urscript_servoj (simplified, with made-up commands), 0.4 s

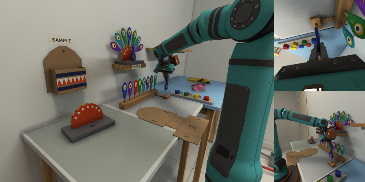R joints 39 -2 107 -30 57 63, 498 -476 945, 0 -53 -85, 100 0 0, 9. Camera 98 458 1150, 55 -78 -29, -81 -59 4
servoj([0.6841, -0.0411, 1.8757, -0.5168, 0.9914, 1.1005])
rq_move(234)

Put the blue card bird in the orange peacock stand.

servoj([0.5492, -0.1235, 1.8866, -0.5328, 1.1239, 1.1984])
rq_move(255)
